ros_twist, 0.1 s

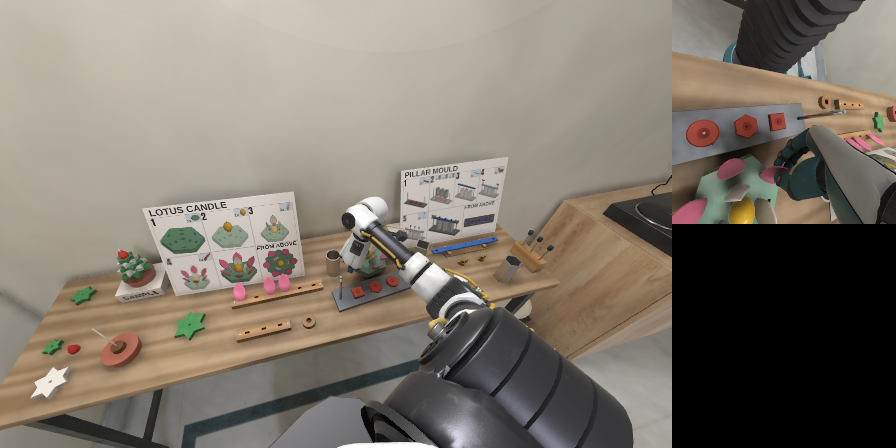R 403 -466 69, 30 -34 -89, -28 86 -42, 1, tips 14 39 124, 23 56 125, 6 55 124, -10 43 56, -22 42 51. Base. Head -42 42. Camera 53 -61 728, 55 -49 -68, -66 -75 0

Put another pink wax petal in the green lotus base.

twist: {linear: {x: -0.001, y: -0.002, z: -0.026}, angular: {x: 0.00, y: 0.00, z: 0.00}}
gripper: {position: 0.000}
thumb: {thumb_x: 0.000, thumb_y: 0.000, thumb_z: 0.000}
index: {index_x: 0.000, index_y: 0.000, index_z: 0.000}
middle: {middle_x: 0.000, middle_y: 0.000, middle_z: 0.000}
ring: {ring_x: 0.000, ring_y: 0.000, ring_z: 0.000}
little: {little_x: 0.000, little_y: 0.000, little_z: 0.000}
cmd_vel: {linear: {x: 0.000, y: 0.000}, angular: {z: 0.00}}
head: {pan: 0.00, tilt: 0.00}
